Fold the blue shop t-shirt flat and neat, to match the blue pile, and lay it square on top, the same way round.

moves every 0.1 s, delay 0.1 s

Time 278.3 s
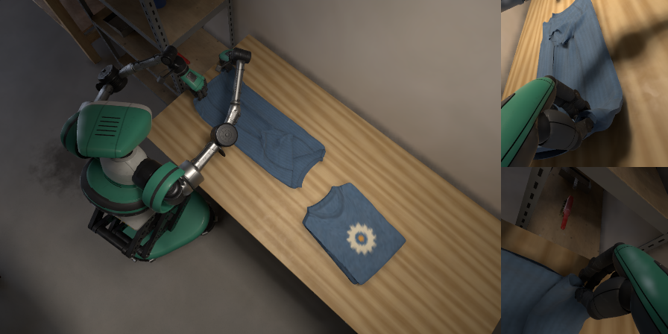C572 R478800466500600500443500582000t516543622i522559626m504558625r488553622l472553609e478774369 L444799429500600500413500549000t517452621i522439626m504443625r487447622l472446609e350790445

R506482493 L506481493
R508479492 L507479492
R508477492 L508478492e511485499
R508478492 L508478492
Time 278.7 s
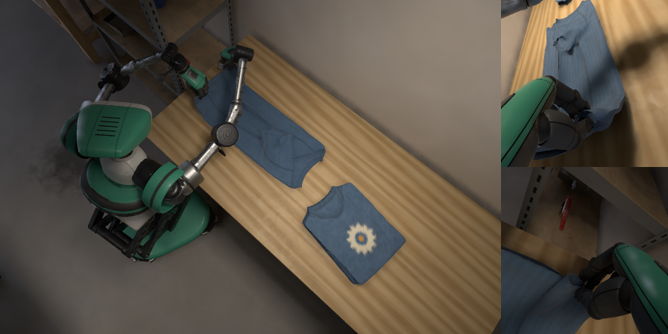C572 R480793463500600500443500582000t516544622i522559626m504558625r488553622l472553609e479771369 L446792427499600499413500549000t517452621i522439626m504443625r487447622l472446609e355786445

R508478492 L508478492501500499500
R509478492 L508478492
R508477492 L508478492
R508478492 L508478492
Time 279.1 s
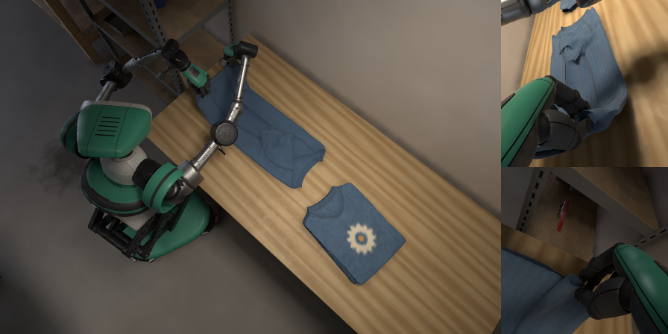C572 R484784460500600500443500582000t516544622i522559626m504558625r488553622l472553609e478766368 L450783424500600500413500549000t517452621i522439626m504443625r487447622l472446609e360780444

R507480493 L507480492
R506483494 L506482493
R504487496 L504486495
R503490497 L503490497
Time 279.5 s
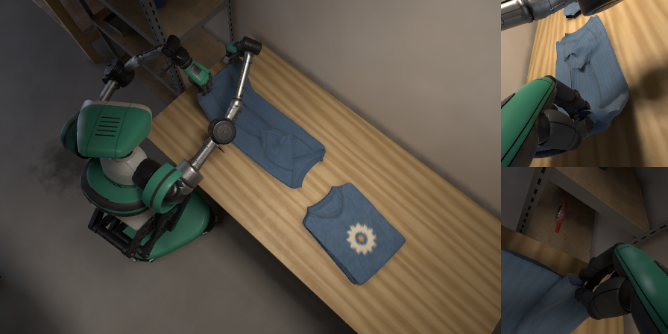C572 R487776457500600500443500582000t516544622i522559626m504558625r488553622l472553609e477760368 L453775420500600500413500549000t517452621i522439626m504443625r487447622l472446609e365774442

R502495498 L501495498
hold
hold
hold
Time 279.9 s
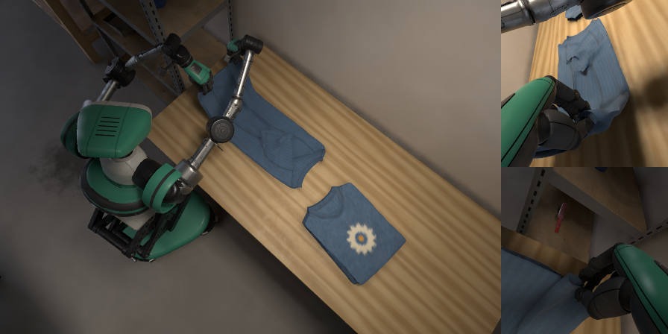C572 R488773456500600500443500582000t516544622i522559626m504558625r488553622l472553609e475758368 L454772420500600500413500549000t517452621i522439626m504443625r487447622l472446609e366773441

L500499500
R500499500501500500500
hold
hold
hold
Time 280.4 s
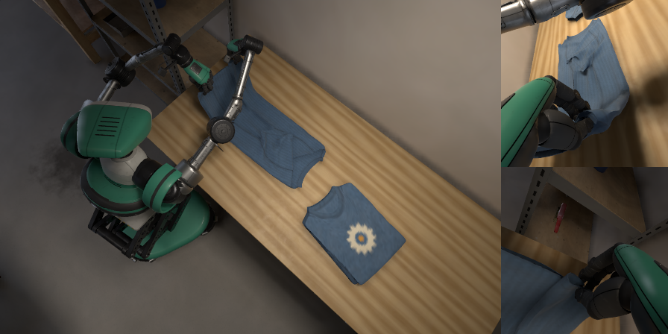C572 R488773456500600500443500582000t516544622i522559626m504558625r488553622l472553609e476759368 L454772420500600500413500549000t517452621i522439626m504443625r487447622l472446609e366773441

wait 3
B500498500
B499493500
B497484500
B495474500
B494464500
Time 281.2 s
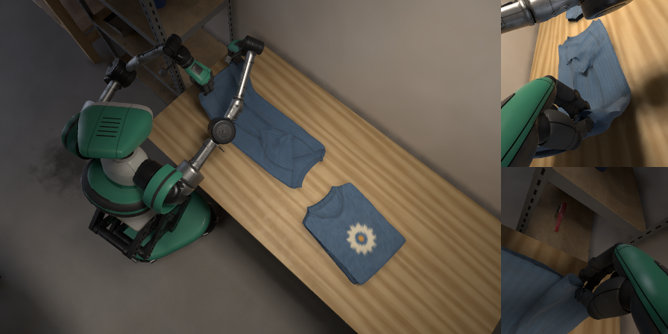C572 R490773455500600500443500582000t516544622i522559626m504558625r488553622l472553609e478759366 L455772418501600500413500549000t517452621i522439626m504443625r487447622l472446609e368773439

B492457500
B491450500
B490444500
B490440500
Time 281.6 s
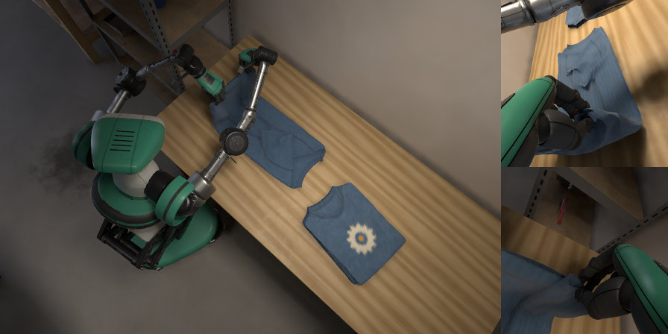C572 R503773443500600500443500582000t516544622i522559626m504558625r488553622l472553609e491759354 L468772406500600500413500549000t517452621i522439626m504443625r487447622l472446609e381773428

B489437500
B489435500
B488435500
B489437500
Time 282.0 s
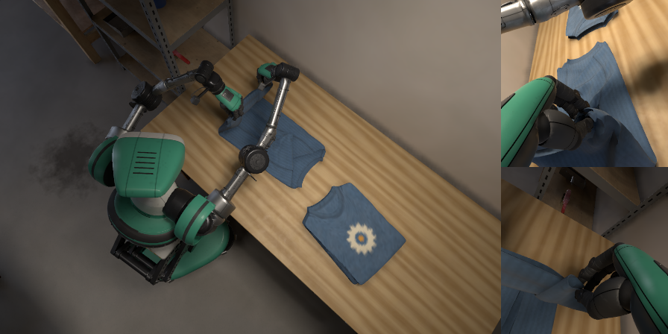C572 R522773425500600500443500582000t516544622i522559626m504558625r488553622l472553609e510759337 L487772388500600500413500549000t517452621i522439626m504443625r487447622l472446609e400773410

B489439500
B490443500
R499500500 B491450500
B493457500
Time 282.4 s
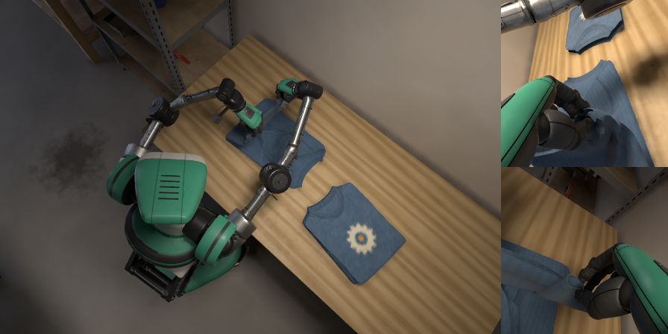C572 R540773408500600500443499582000t516544622i522559626m504558625r488553622l472553609e528759319 L506772371500600500413500549000t517452621i522439626m504443625r487447622l472446609e418773393

B494465500
B495474500
B497483500
hold
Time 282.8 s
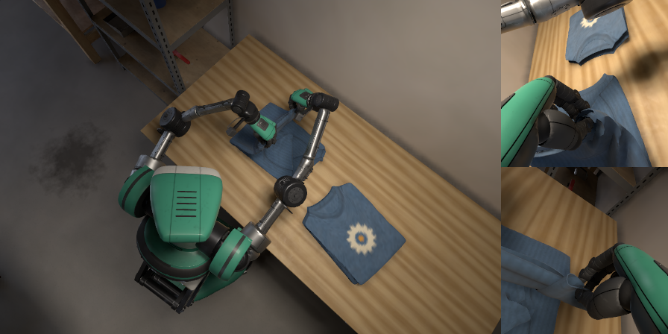C572 R552773397500600501443499582000t516544622i522559626m504558625r488553622l472553609e540759309 L518772360500600501413500549000t517452621i522439626m504443625r487447622l472446609e429773382

hold
hold
hold
hold
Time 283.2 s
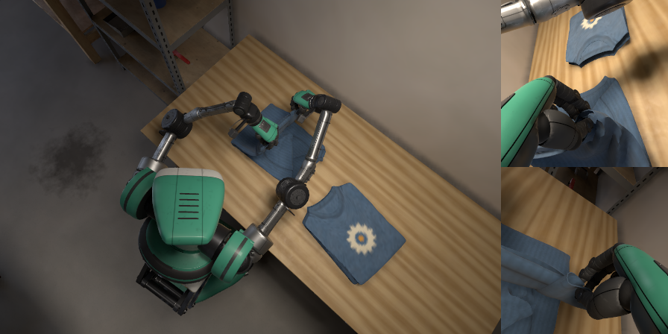C572 R552773396500600500443500582000t516544622i522559626m504558625r488553622l472553609e541759308 L518772360500600500413500549000t517452621i522439626m504443625r487447622l472446609e431773381

hold
hold
hold
hold
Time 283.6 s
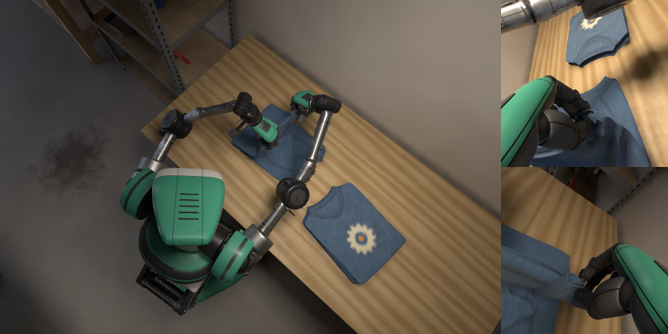C572 R553773396500600500443500582000t516544622i522559626m504558625r488553622l472553609e541759308 L519772359500600500413500549000t517452621i522439626m504443625r487447622l472446609e431773381

hold
R502501497501500501500 L502502497501500501500
R505504495 L505504495
R509508492502500503500 L509507492502500503500
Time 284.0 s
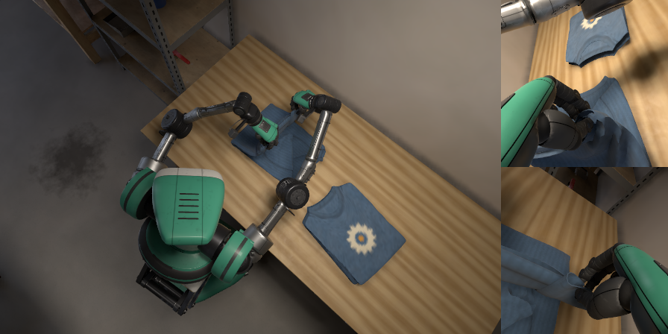C572 R553773396499600501443499582000t516544622i522559626m504558625r488553622l472553609e542760307 L519772359500600501413500549000t517452621i522439626m504443625r487447622l472446609e431773381

R511510490504500504500 L511510490503500504500
R514513487504500505500 L513513487505500505500
R515515485504500505500m501486493 L515515486505500505500
R515515485505500505500 L516516486505500505500
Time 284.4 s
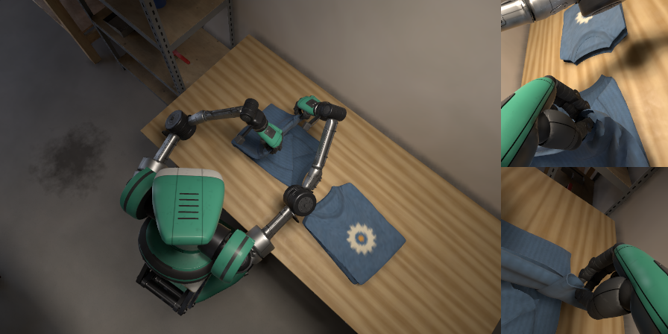C572 R557778392495600505443493582000t516544622i522559626m504558625r488553622l472553609e549767302 L523777355495600505413493549000t517452621i522439626m504443625r487447622l472446609e436772379

R515516486505501505500 L515516486505500505500
R515517486505500506500 L514516486505500505500
R515517487505500506500 L514517486505500505500
R515518487505500506500 L514518487505500505500
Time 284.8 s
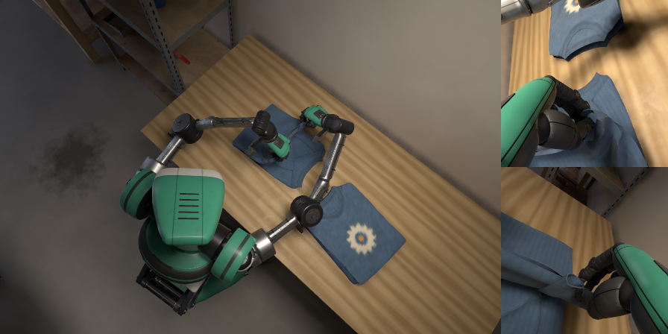C572 R563784387487598512444483581000t516544622i522559626m505558625r488553622l472553609e556776294 L529783350487598512414483548000t517452621i522439626m504443625r487447622l472446609e443771374

R514518487505500505500 L514518487505500505500
R513518487504500505500 L513518487505500505500e514492488
R513519488504500505500 L513518487505500505500e513487487
R513519488505500506500 L512519488505500505500e511487487
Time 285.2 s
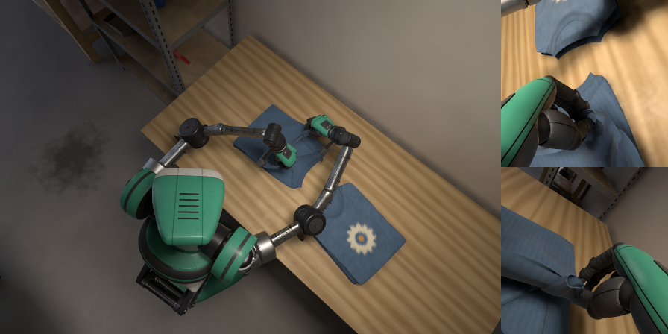C572 R569792382480596519446473580000t516544622i522560626m505558625r488553622l472553609e560784287 L535791345479596518416473546000t517452621i522439626m504443625r487447622l472446609e450769369

R512519489505500505500r500498499 L512519488504500504500e512488486
R511519489504500505500 L511518490504500504500e511490486
R510516491503500504500 L510515491503500503500e509490487
R507512493502500503500 L507512493503500502500e509492489
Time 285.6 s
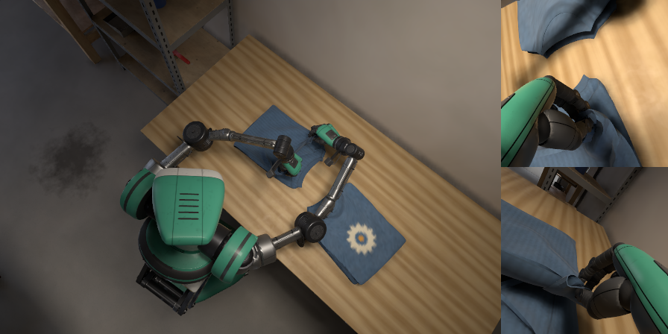C572 R573800378473593525448464578000t516544622i522560626m505558625r487552622l472553609e561790281 L539799341472593525418464544000t517452621i522439626m504443625r487447622l472446609e455764363

R504508496502500502500 L504508495502500502500e505495492
R502504498 L502504498e502498496
R501501499
hold
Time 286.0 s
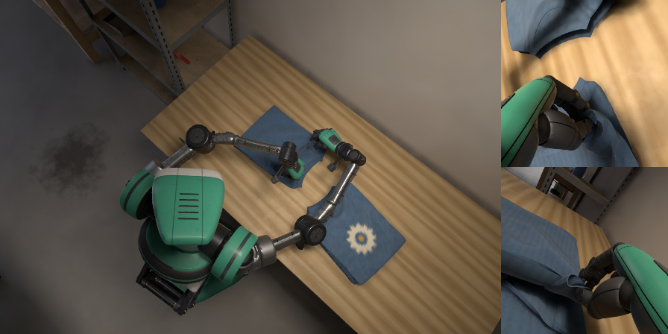C572 R576804376470591528449460576000t516544622i522560626m505558626r487552622l472553609e562793279 L541803339470591527419460543000t517452621i522439626m504443625r487447622l472446609e458762359

hold
hold
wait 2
Re504493495
Re506487492
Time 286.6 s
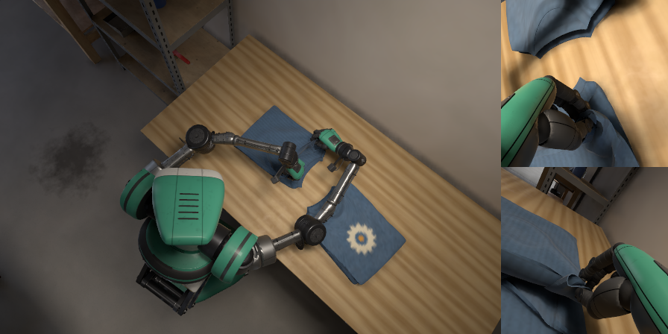C572 R576804376470591527449460577000t516544622i522560626m505558626r487552622l472553609e562793279 L542803339470591527419460543000t517452621i522439626m504443625r487447622l472446609e458762359

Re506485491
Re505485492
R499500500e504485493
Re504485494
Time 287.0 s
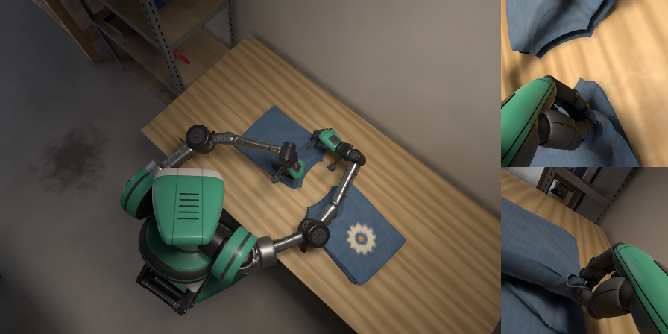C572 R576804376470591527449461577000t516544622i522560626m505559626r487552622l472553609e564787276 L541803339470591527419460543000t517452621i522439626m504443625r487447622l472446609e458762359

Re503484495
Re503485496
Re502484496
R500500499
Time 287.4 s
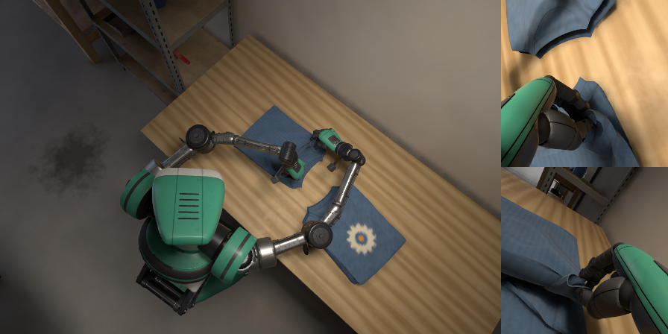C572 R576804376470591527449460576000t516544622i522560626m505559626r487552622l472553609e565781274 L542803339470591527419460543000t517452621i522439626m504443625r487447622l472446609e458762359

hold
Re500497500
hold
hold
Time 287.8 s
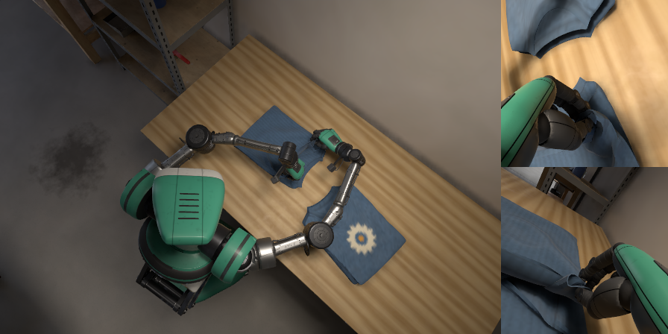C572 R576804376470591527449460577000t516544622i522560626m505559626r487552622l472553609e566778273 L542803339470591527419460543000t517452621i522439626m504443625r487447622l472446609e458762359

hold
hold
R501502499501500501500 L500501499501500500500
R501504498 L501503497501500501500e502496496
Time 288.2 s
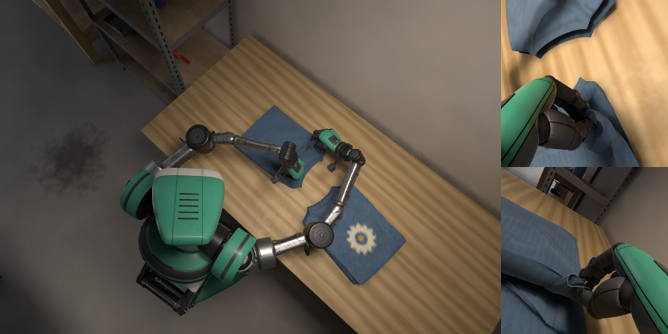C572 R576804376470591528449460576000t516544622i522560626m505559626r487552622l472553609e566778273 L542803339470591527419460543000t517452621i522439626m504443625r487447622l472446609e458762359

R503507497501500502500 L503506496502500502500
R504509496502500503500 L504508496502500502500
R505513495503500503500 L504511494503501503500
R506514495503501503500 L504512494503500503500
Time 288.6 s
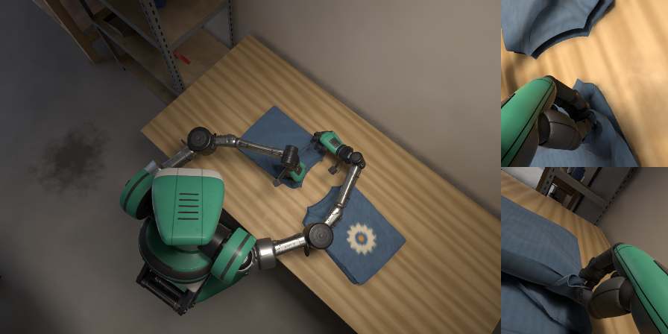C572 R577807374467590530450457575000t516544622i522560626m505559626r487552622l472553609e566780273 L543806337468590529420457542000t517452621i522439626m504443625r487447622l472446609e459761357

R506512495503500503500 L504512493503500503500
R505511495502500503500e499512499 L504510495503500502500
R503508497502500502500e499511499 L503507496
R502507497m500485493e499509499 L502505497501500501500
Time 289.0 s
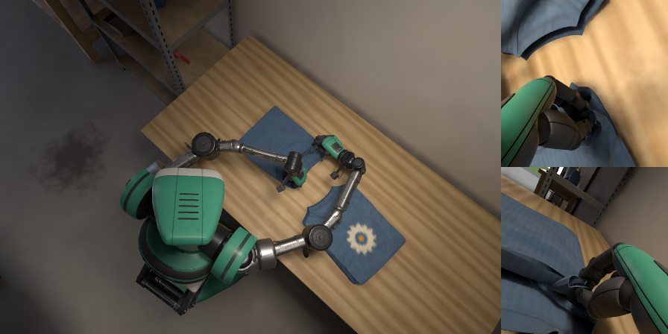C572 R579812373463587533453452574000t516544622i522560626m505559626r487552622l472553609e566784272 L544810335464587533422452541000t517452621i522439626m504443625r487447622l472446609e463763353

Re500504500
R500500499500500501500 L500501499
Rl500499500
hold
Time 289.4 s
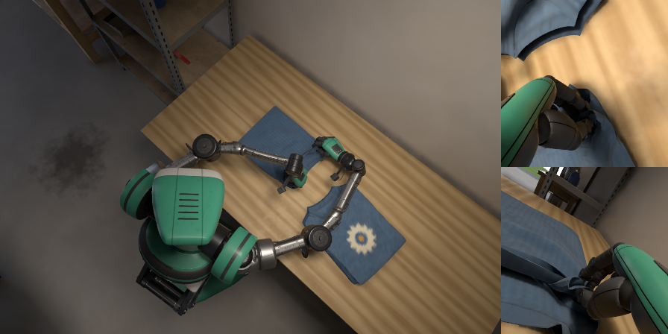C572 R579813372463586534453451573000t516544622i522560626m503558626r487552622l472553609e565786272 L545811335463587534422451540000t517452621i522439626m504443625r487447622l472446609e464764351

hold
Rt505534480i498473488m501486494r500499500l501500500 L500499499t504470481i497526488m500511495l500499500
R500499499500500499500t502518491i498483493m501492496r500503500l500504500 L501498499t501485493i498517494m500506498r500497500l500497500
R501499499t500498501i500494498m501498499r500506500l500506500 Lt498505502i498506498m500501500r500494500l500494500
R501498499t500492502i501498499m501500499r500506500l500506500 L501498499499500499500t497513503i498502499m501499500l500494500
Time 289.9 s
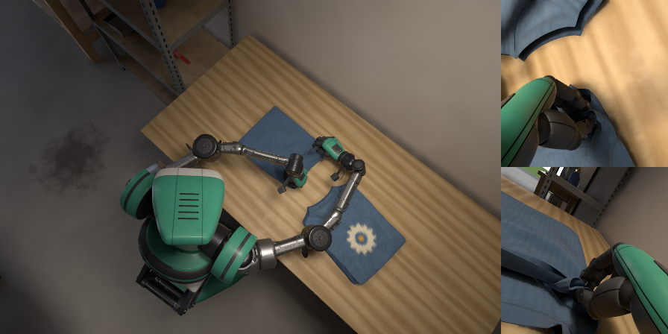C572 R580813372463587534453451573000t515544622i520560626m503558626r487553622l472555609e565786271 L545811335463587534422452540000t517453621i523439626m503442625r487446622l472444609e464764351

R501498499t500488502i501502499m500503499r500507500l500507500 Lt498516503i499500499m501496500r500494500l500494500
R501498499499500499500i500501499m500502499r500503500l500504500 L500499499t499512502i499500500m500498500r500498500l500498500
Rt500492501i500505500m500505500r500505500l500506500 L500499499t500508501i500496500m500495500r500495500l500495500
R501499499t500497500i500503500m500503500 L501498499499500499500t500502500m500498500r500497500l500497500
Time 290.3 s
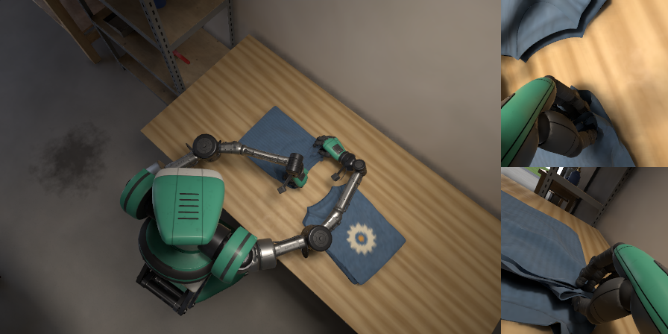C572 R580813372464587533452452574013t515532624i521560625m504560625r487560622l472562609e565786271 L545811334464587533422453541014t515468625i521440625m504440625r487440622l472438609e464764351

R501498499t500497500i500505500m500504500r500505500l500505500 L501498499t500503500i500495500m500495500r500495500l500495500
Ri500503500 Lm500497500
L500499499
hold
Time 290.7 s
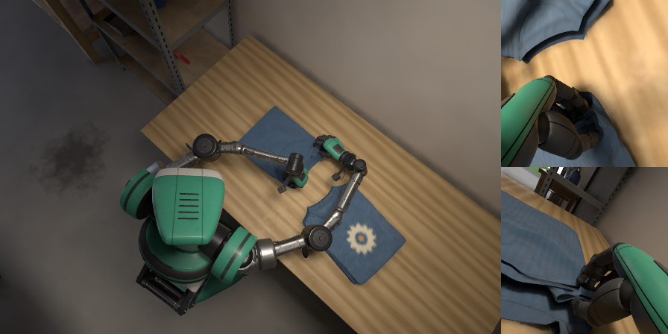C572 R581812372464587533452452574021t515529624i521565625m504565625r487565622l472567609e566786272 L546810334465588532422454541022t515472625i521435625m504435625r487434622l472433609e464764351

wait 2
R501498498499500498500t500499500i500501500m500501500r500501500l500501500 L501499498499500498500t500501500i500499500m500499500r501499500l500499500
R503497496497500497500t500497500i500503500m500503500r500503500l500503500 L502498497497500496500t500502500i500498500m500498500r501498500l500498500
R504494494496500495500 L504496496495500494500t500503500i500497500m500497500r500497500l500497500
R504493494494500494500t500497500i500503500m500503500r500503500l500503500 L504494496493500493500t500502500i500498500m500498500r500498500
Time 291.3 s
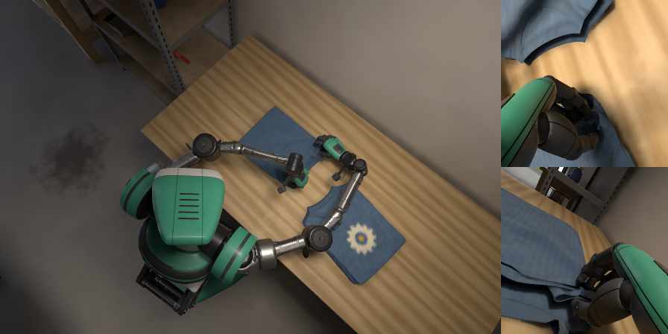C572 R581812371466589531451455575024t515528624i521566625m504566625r487567622l472569609e566785271 L546810333467589531420456542024t515473625i521434625m504434625r488433622l472432609e463764352

R503490496493500492500t500496500i500504500m500504500r500504500l500504500 L503493497493500492500t500504500i500496500m500496500r500496500l500496500e492500513
R501488499492499491500t500497500i500503500r500503500l500503500 L501491499492500492500t500502500i500498500m500498500r500498500l500498500e487497516
R498486500492498490500t500495500i500504500m500505500r500504500l500505500 L499489501492501492500t501505500i500495500m500495500r500495500l500495500e486497517
R497486501492498490500t500497500m500502500l500502500 L498488502492502492500t501502500i500499500m500499500r500499500l500498500e485497517
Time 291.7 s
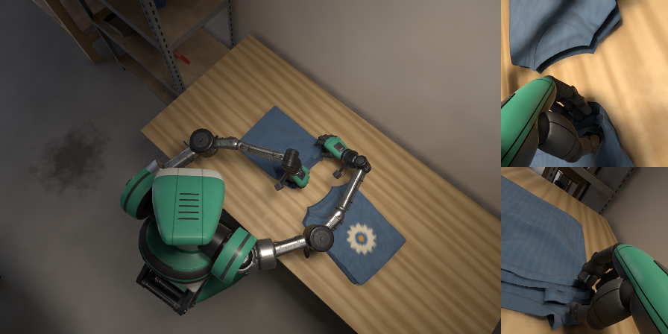C572 R583809369475594523447467578032t515523624i521571625m504571625r487571622l472573609e566780272 L548808332477595522417469546031t514476625i521430625m504430625r488429622l472428609e460764357

R497484502492498490500t500495500i500505500m500505500r500505500l500505500 L499487503492502492500t500506500i500494500m500494500r500494500l500494500e487498515
R496483502492498490500t500497500i500503500m500502500r500503500l500502500 L499485503492502493500t500502500i500498500m500499500r500499500l500498500e487497513
R495484502493498491500t500495500i500505500m500505500r500505500l500505500 L498486503492502494500t500506500i500494500m500494500r500494500l500494500e489496511
R496486502494499492500t500498500i500502500m500502500r500502500l500502500 L498487503493501495500t500501500i500499500m500499500r500499500l501499500e488496510
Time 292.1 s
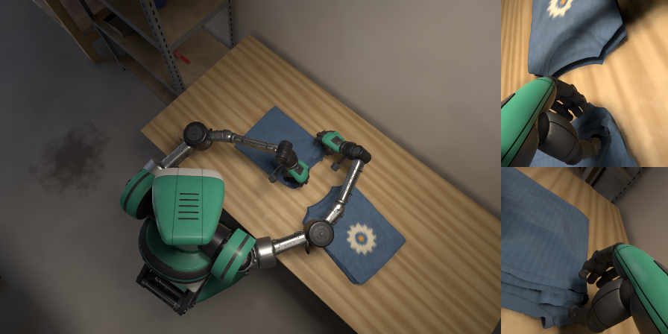C572 R582803369488599511441484579042t515519624i521575625m504575625r487576622l472578609e565774275 L548803332488599511415484551041t515481625i521425626m504425625r488425622l472423609e454763363

R497489502495499494500t500497500i500503500m500504500r500503500l500504500 L499489503495501496500t500504500i500496500m500496500r500496500l501496500e491496507
R498492502496499496500m500502500 L499492502497501497500t500503500e493498505
R498495501 L499496501499500498500l500498500e496498503
L500498500e498499501
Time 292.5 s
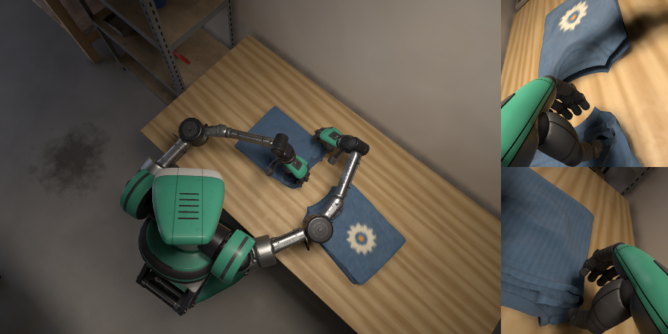C572 R581798370497600504439495579048t515515624i521579625m504579625r487579622l472582609e564769279 L548798333494600504416493553048t515484625i521422626m504422626r488421622l473419609e451761366

Le499499500
hold
hold
R499502500 L500502500
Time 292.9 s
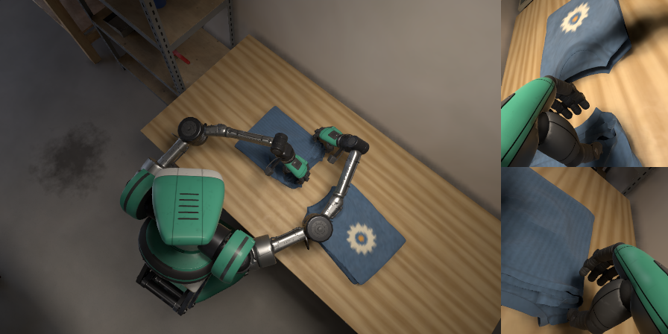C572 R581798370497600503439496579049t515515624i521579625m504579625r487580622l472582609e563769279 L548798333495600504416494553050t515486625i521421626m504421626r488421622l473418609e450761367

R499506500t500499500i500501500m500501500r500501500 L500506500t500501500i500499500m500499500r500499500l500499500
R500510500 L500510501
R500513500t500498500 L500513501t500501500i500499500m500499500r500498500l500499500
R500517500 L500516502500500501500m500499500l500499500
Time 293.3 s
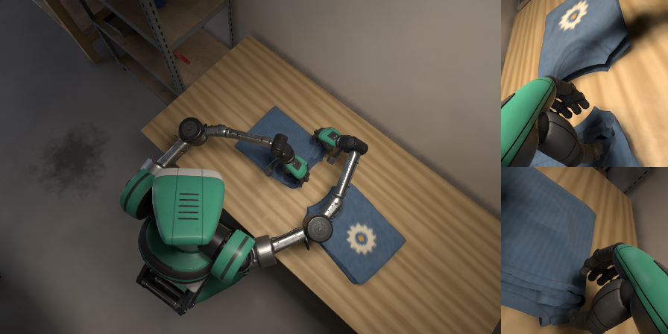C572 R581801370497600503439496579051t514514624i521580625m504580625r487580622l472582609e564770279 L548801334495600504415494553051t515486625i521420626m504420626r488420622l473418609e450762367

R500519500501500500500i500501500m500501500r500501500l501501500 L500518501t500501500i500499500m500499500l500499500
R500519500 L500519502
R499519500l500501500e502505496 L500519502t500501500i500499500m500499500r500499500l500499500
R499517500 L500517502500500501500i500499500
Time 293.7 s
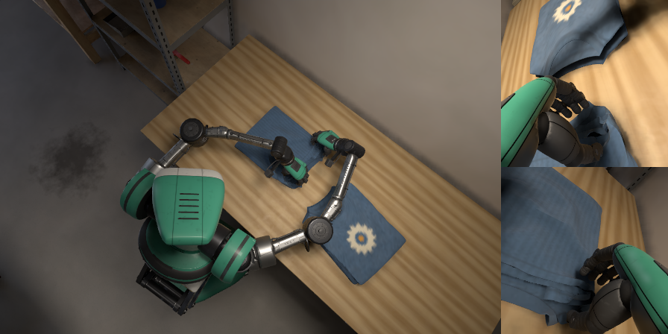C572 R581809370497600504439495579053t514513624i521580625m504581625r487581622l473583609e564774277 L548808334494600504416493553053t515487625i521419626m504419626r488419622l473417609e450765368

R499515500 L500515501e501504500
R500511500 L500511500
R500508500 L499508500
hold
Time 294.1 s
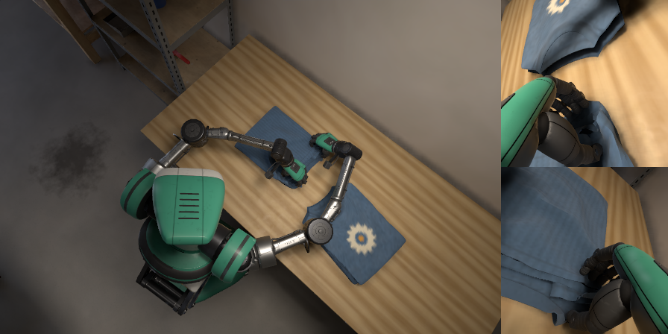C572 R581815370497600504439495579053t514513624i521580625m504581625r487581622l472583609e565775276 L548814335494600504416493553054t515487625i521419626m504419626r487418622l472416609e451768368

R499501500
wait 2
L500500500
R500501500 L500501500
L500502500
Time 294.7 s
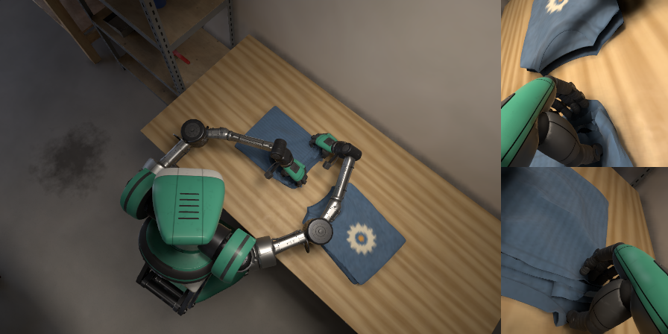C572 R581815370497600504439495579053t514513624i521580625m504581625r487581622l472583609e565776276 L548815335494600504416493553054t515487625i521419626m504419626r487418622l472416609e451768368

R500501500 L500502500
R499501500 L500502500
R499502500 L499502500t500501500
L499503500
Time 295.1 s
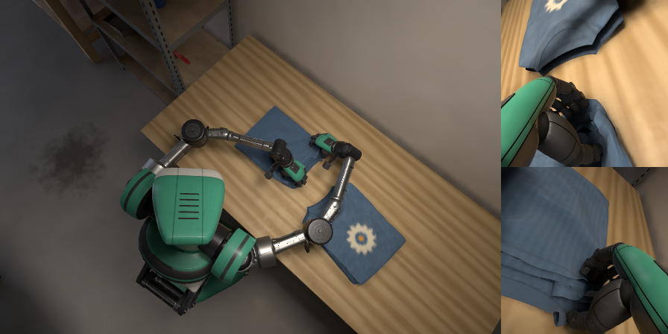C572 R581816370497600504439495579053t514513624i521580625m504581625r487581622l472583609e565776276 L548816335493600504416493553054t515487625i521419626m504419626r487418622l472416609e451769368

R500501499 L500503500
R500501499
R500502500i499501501m501501501 L500501500
hold
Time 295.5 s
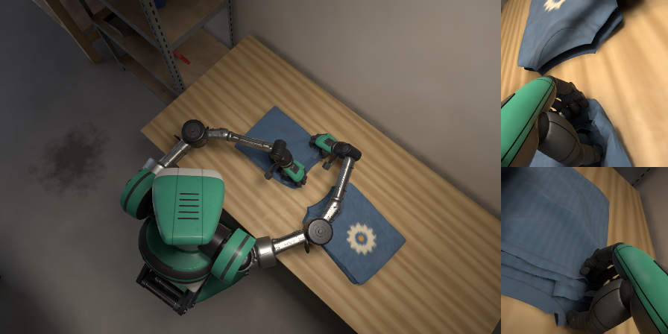C572 R581816370497600504439495579053t514513624i521581625m504581625r487581622l472583609e565776276 L548816335493600504416492553054t515488625i521419626m504419626r487418622l472416609e451769368

R500502500500500500500 L500502500
Lm500499500
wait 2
Rm500501500
R500503500501500501500i500500499 Lm500499500
